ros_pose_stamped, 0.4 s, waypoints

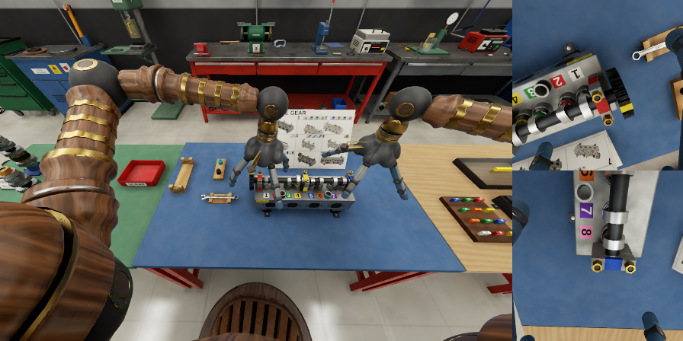R 582 -292 197, 0 0 -100, 84 -55 0, 195, tips 0 -110 179, 146 0 158, 0 109 179, -144 0 159. L 521 70 197, -2 9 -100, -54 84 8, 195, tips 0 110 179, 146 0 157, 0 -110 179, -146 0 157. Base. Head 10 48. Camera 114 12 690, 65 12 -75, 18 -98 0
right_pose: {position: {x: 0.5824, y: -0.2922, z: 0.1968}, orientation: {x: 0.880, y: 0.475, z: -0.001, w: 0.000}}
right_gripper: {position: 0.1954}
right_thumb: {thumb_x: 0.0000, thumb_y: -0.1098, thumb_z: 0.1789}
right_index: {index_x: 0.1457, index_y: 0.0000, index_z: 0.1576}
right_middle: {middle_x: 0.0004, middle_y: 0.1089, middle_z: 0.1791}
right_ring: {ring_x: -0.1445, ring_y: 0.0000, ring_z: 0.1590}
left_pose: {position: {x: 0.5214, y: 0.0695, z: 0.1973}, orientation: {x: -0.282, y: 0.958, z: 0.044, w: 0.005}}
left_gripper: {position: 0.1954}
left_thumb: {thumb_x: 0.0000, thumb_y: 0.1096, thumb_z: 0.1789}
left_index: {index_x: 0.1459, index_y: 0.0000, index_z: 0.1574}
left_middle: {middle_x: -0.0003, middle_y: -0.1099, middle_z: 0.1787}
left_ring: {ring_x: -0.1458, ring_y: -0.0001, ring_z: 0.1575}
base: {forward: 0.0000, left: 0.0000, turn_left: 0.000}
head: {pan: 0.176, tilt: 0.841}

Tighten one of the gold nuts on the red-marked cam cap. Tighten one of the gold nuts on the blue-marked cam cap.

right_pose: {position: {x: 0.5824, y: -0.2922, z: 0.2068}, orientation: {x: 0.880, y: 0.475, z: -0.001, w: 0.000}}
right_gripper: {position: 0.1871}
right_thumb: {thumb_x: 0.0000, thumb_y: -0.0994, thumb_z: 0.1790}
right_index: {index_x: 0.1455, index_y: 0.0000, index_z: 0.1578}
right_middle: {middle_x: 0.0004, middle_y: 0.1034, middle_z: 0.1789}
right_ring: {ring_x: -0.1466, ring_y: 0.0000, ring_z: 0.1566}
left_pose: {position: {x: 0.5234, y: 0.0699, z: 0.2013}, orientation: {x: -0.282, y: 0.958, z: 0.044, w: 0.005}}
left_gripper: {position: 0.1906}
left_thumb: {thumb_x: 0.0000, thumb_y: 0.1031, thumb_z: 0.1789}
left_index: {index_x: 0.1469, index_y: 0.0000, index_z: 0.1565}
left_middle: {middle_x: -0.0003, middle_y: -0.1034, middle_z: 0.1787}
left_ring: {ring_x: -0.1449, ring_y: -0.0001, ring_z: 0.1585}
base: {forward: 0.0001, left: -0.0001, turn_left: -0.001}
